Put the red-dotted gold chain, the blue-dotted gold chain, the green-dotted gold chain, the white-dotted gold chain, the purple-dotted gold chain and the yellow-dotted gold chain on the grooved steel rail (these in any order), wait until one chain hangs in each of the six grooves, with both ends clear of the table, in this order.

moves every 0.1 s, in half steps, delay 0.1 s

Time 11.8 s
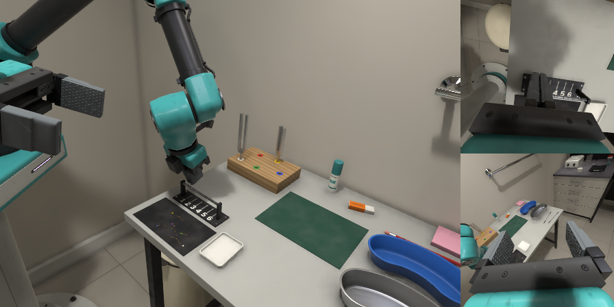C527 R463539336597524494493500400094 L489609416523594525574500433001

hold
L500500500500500500500
hold
hold
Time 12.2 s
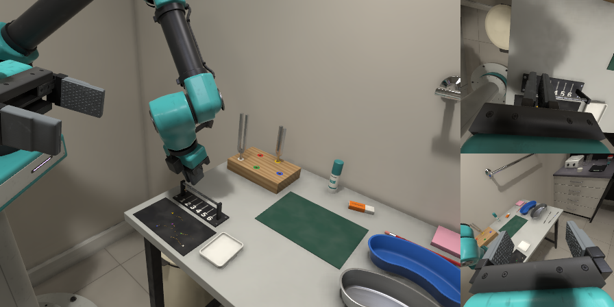C527 R463539336597524494493500400094 L489609416524594526574500433008

hold
hold
hold
L499482497
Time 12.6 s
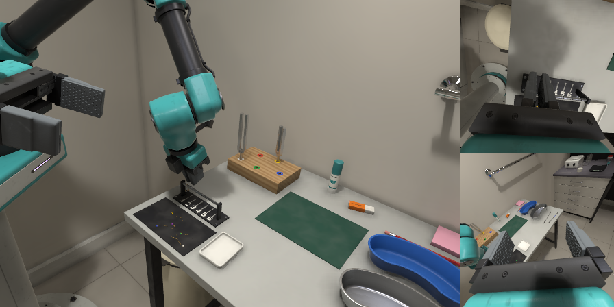C527 R463539336597524494493500400094 L489609416524594526574500433008

L498466489500504500500
L495458463500520500500
L493462438499540502500
L493478423501554503500
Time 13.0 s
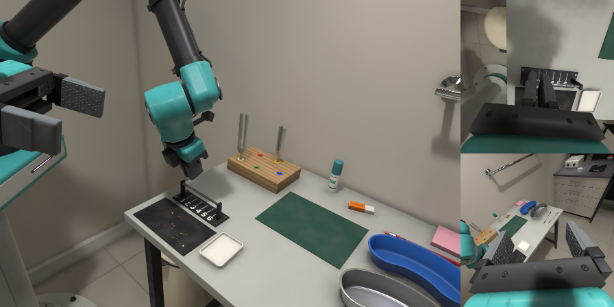C527 R463539336597524494493500400094 L488601409527594522563500423008

L494498422501562503500
L497510424499566502500
L501514426499568502500
L506518430499568502500
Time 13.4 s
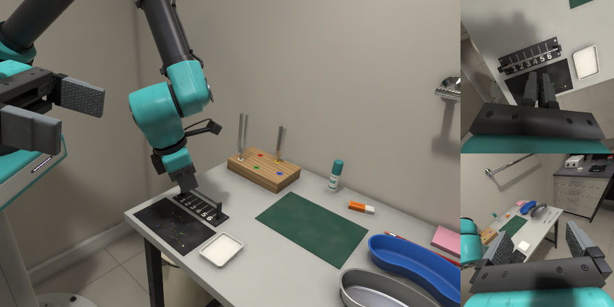C527 R463539336597524494493500400094 L487602392533594507519501402008

L509522432499566502500
L514528435499568502500
L517534437499566502500
L522542448499562502500
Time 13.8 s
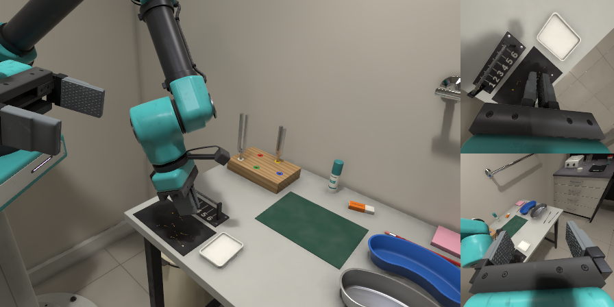C527 R463539336597524494493500400094 L490608378531595491469501405008

L525548459499556502500
L522540481499540502500
L517528499500524500500
L511514505498512499500
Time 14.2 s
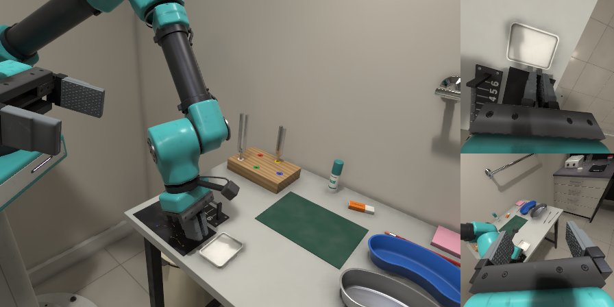C527 R463539336597524494493500400094 L495616372526595482441501419008

hold
hold
hold
L500510500502500501500
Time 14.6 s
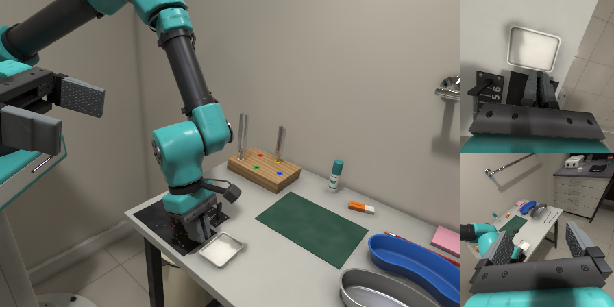C527 R463539336597524494493500400094 L495617373526595481440501420008

L500516500
L499516502
L499510502
L498506499
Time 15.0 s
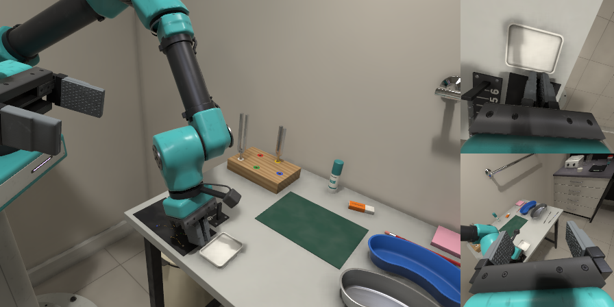C527 R463539336597524494493500400094 L495620373525595482440501420008

hold
hold
L500504500500500500497
hold
hold
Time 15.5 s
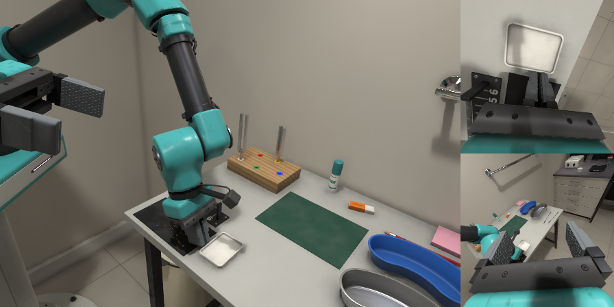C527 R463539336597524494493500400094 L495620373525595482440501420001

L502502501
hold
L502502501500500500500
hold
hold
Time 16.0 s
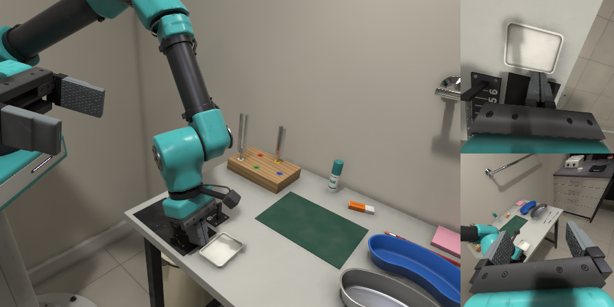C527 R463539336597524494493500400094 L495620373525595482440501420001

L501486503500492500500
L503470507501482498500
L501458517501464498500
L500458529501448498500
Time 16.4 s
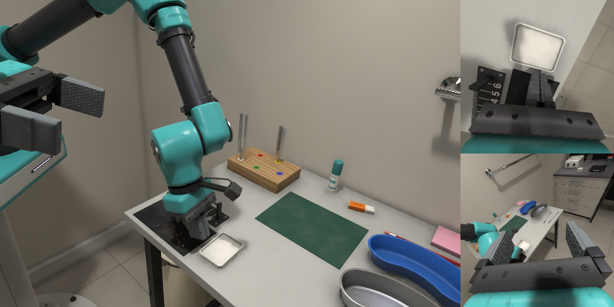C527 R463539336597524494493500400094 L495614375528595486453501412001

L497464537501440498500
L497474541501438498500
L495482547501436498500
L493490548501436498500
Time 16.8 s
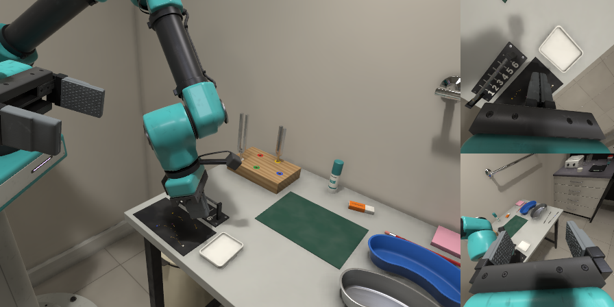C527 R463539336597524494493500400094 L494608384532595500497501400001

L493492548502436497500
L494494549502438497500
L495494552501436498500
L495496554499438497500
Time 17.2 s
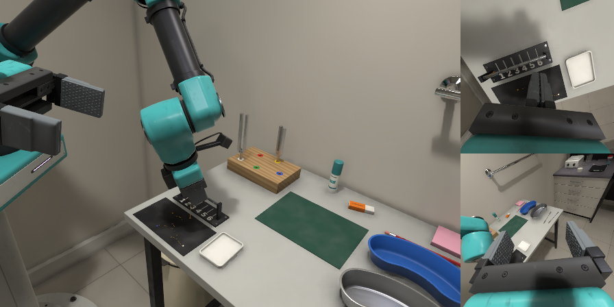C527 R463539336597524494493500400094 L493607395530594516544501410001

L498498551499444497500
L500500548501452498500
L502500537500466500500
L502500526500482500500
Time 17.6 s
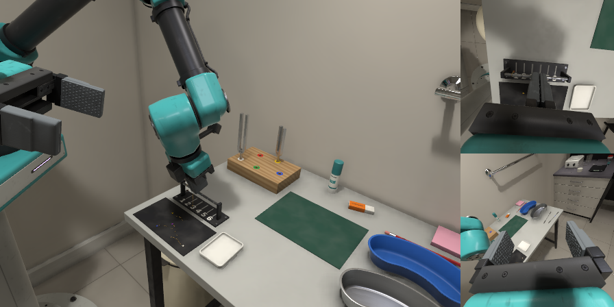C527 R463539336597524494493500400094 L492607405524594525573500431001

L501500513
L501500506502498501500
hold
hold
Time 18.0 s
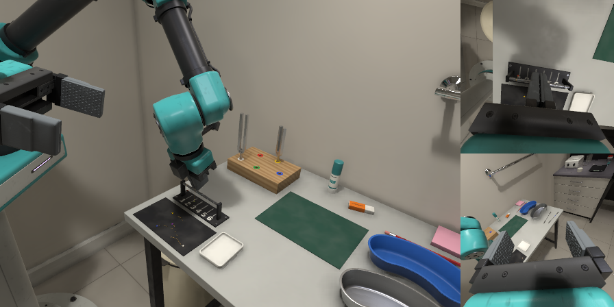C527 R463539336597524494493500400094 L493607407523594526575501434001

hold
hold
L504500505
L509502511
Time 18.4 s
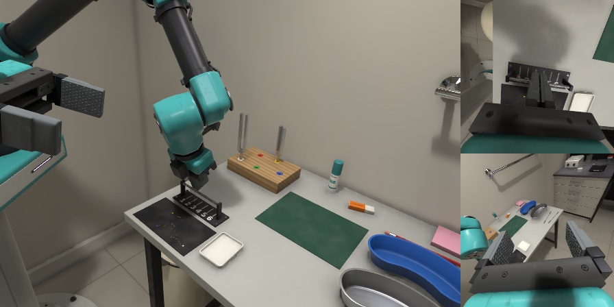C527 R463539336597524494493500400094 L493607407523594526575501433001

L513506516498500499500
L512510515
L509514508
L505518503
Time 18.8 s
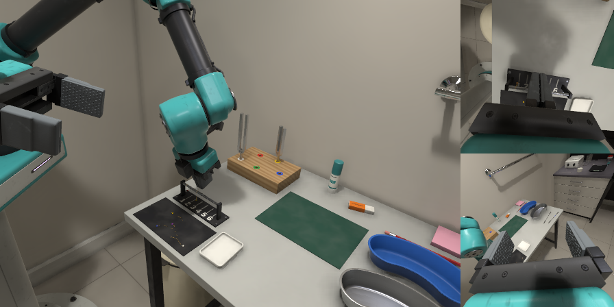C527 R463539336597524494493500400094 L495609410523594526575500433001

L502518501499502497500
L500516500
L500510500500500500500
L500504500
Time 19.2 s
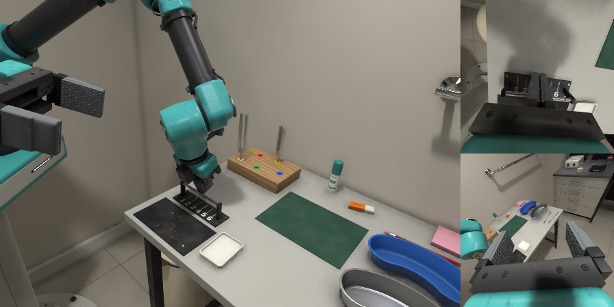C527 R463539336597524494493500400094 L496612410524594525574499433001

hold
hold
hold
L500500500500500500509
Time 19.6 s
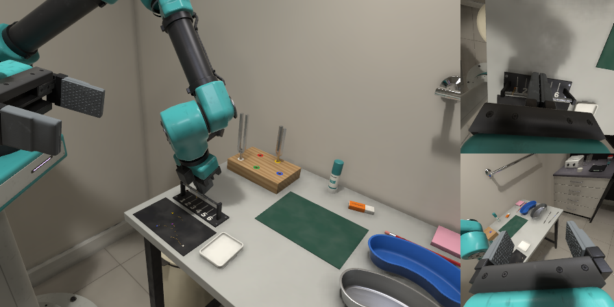C527 R463539336597524494493500400094 L496612410524594526574499433001

hold
hold
hold
hold
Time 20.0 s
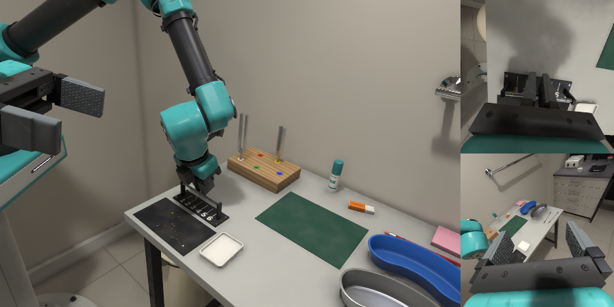C527 R463539336597524494493500400094 L496612410524594526574499433009

hold
hold
hold
L498482499500500500491
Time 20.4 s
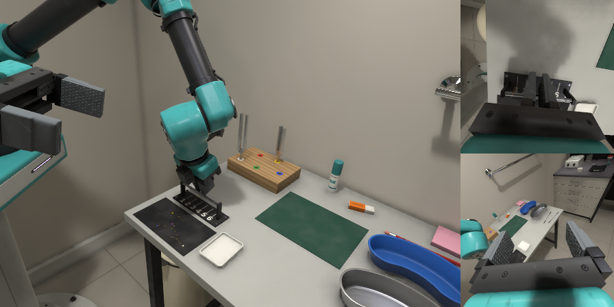C527 R463539336597524494493500400094 L496612410524594526574499433009

L497464493500504500500
L490450475500518500500
L483448453501534503500
L478464435501550503500
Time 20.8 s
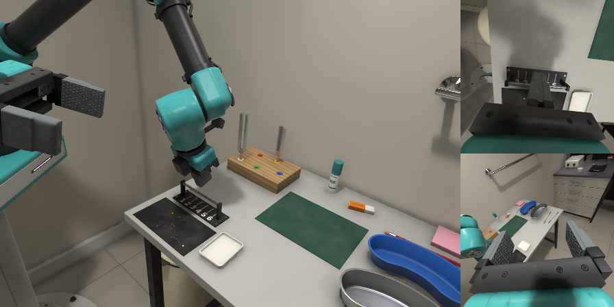C527 R463539336597524494493500400094 L493602404526594522564500424000

L477488430499560502500
L476502427499564502500
L479510431501564503500
L483518431499564504500
